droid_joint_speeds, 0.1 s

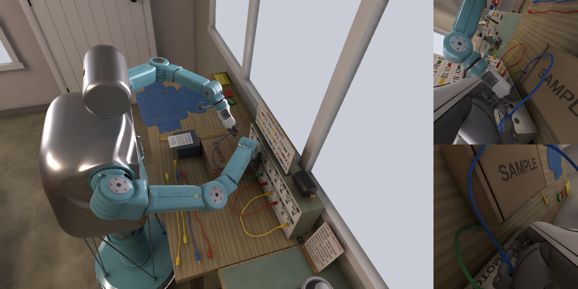R joints 69 3 -65 56 50 -62 -56, 628 -6 815, 45 -31 -84, 1 94 -34, 0, tips 19 36 105, 19 57 107, 7 44 64. L joints 83 47 -81 98 83 -45 -41, 567 148 914, 39 4 -92, -13 99 -1, 1, tips 18 -36 106, 18 -59 108, 6 -46 62. Torso joints 273. Base. Camera 204 -693 1800, 22 65 -73, 96 -29 3

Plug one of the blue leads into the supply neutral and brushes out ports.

[0.07, -0.10, 0.02, -0.28, 0.06, 0.06, -0.18, 1.00, 0.000, 0.000, 0.000, 0.000, 0.000, 0.000, 0.000, 0.011, -0.013, 0.00, 0.00, 0.00, -0.01, 0.01, 0.00, -0.01, 1.00, 0.000, 0.000, 0.000, 0.000, 0.000, 0.000, 0.000, 0.000, 0.000, 0.000, 0.000, 0.000, 0.00]
